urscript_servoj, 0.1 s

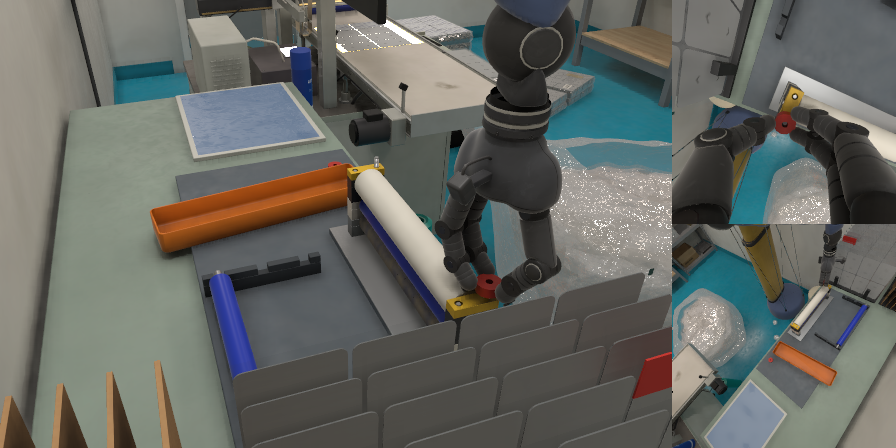R joints 102 53 -123 120 -66 -5 -126, 616 -327 1031, 0 0 -100, 17 -99 0, 18, tips 0 -22 176, 15 18 177, -15 19 177. Torso joints 905. Base. Camera 1008 55 1442, -39 -74 -54, -88 47 -2
servoj([1.7853, 0.9296, -2.1492, 2.1016, -1.1548, -0.0955, -2.1929])
rq_move(225)
set_thumb([0.000, -0.022, 0.176])
set_index([0.015, 0.018, 0.177])
set_middle([-0.015, 0.019, 0.177])
set_torso([0.905])
set_base([0.000, 0.000, 0.0000])

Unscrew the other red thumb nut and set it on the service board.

servoj([1.7996, 0.9216, -2.1698, 2.1047, -1.1470, -0.1005, -2.5958])
rq_move(249)
set_thumb([0.000, -0.011, 0.172])
set_index([0.015, 0.012, 0.175])
set_middle([-0.015, 0.012, 0.175])
